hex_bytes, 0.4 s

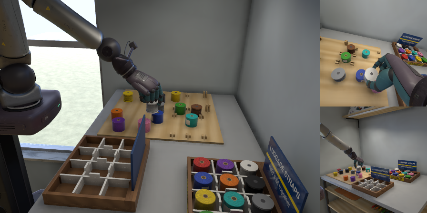R -21 348 819, 14 94 32, 91 0 -41, 27, tips 15 17 124, 15 74 125, 7 44 64, -10 42 57, -22 41 52. Base. Camera 455, 1 41 91, 100 -2 0

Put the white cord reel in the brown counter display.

3C07A365D6D47FEB6BE0C800800800800800800800800800800800800800800800800800800
